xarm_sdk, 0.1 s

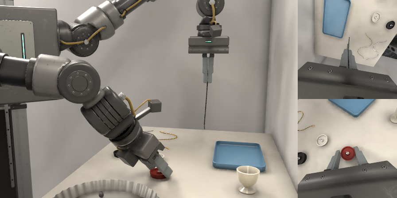R 490 296 20, -12 66 -74, 98 17 0, 44. L 376 536 203, 0 0 -100, -68 -74 0, 1. Camera 1077 -75 298, -85 50 -17, 51 86 -1
right.set_servo_cartesian([490.4, 295.5, 20.2, 179.9, -42.0, 100.1])
right.set_gripper_position(337)
left.set_servo_cartesian([375.9, 536.0, 203.0, 179.7, -0.1, -42.5])
left.set_gripper_position(7)

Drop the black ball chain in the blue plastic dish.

right.set_servo_cartesian([490.9, 295.4, 19.9, 179.9, -42.0, 100.1])
right.set_gripper_position(310)
left.set_servo_cartesian([404.0, 544.3, 203.7, 179.7, 0.0, -42.5])
left.set_gripper_position(0)
